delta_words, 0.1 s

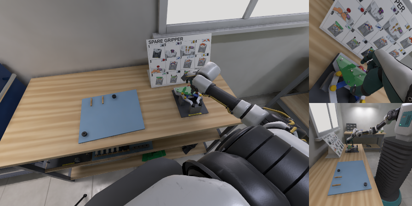R 209 591 558, 4 100 1, -19 0 98, 48, tips 15 4 124, 14 90 125, 7 44 67, -10 41 58, -22 39 53. Base. Head -31 53. Camera 1494, 0 80 59, 100 0 0

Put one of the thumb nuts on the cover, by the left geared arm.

R up 10 tipaway 0 open 1t500500500m500499505r500500502l501500503 B500500500 E500500
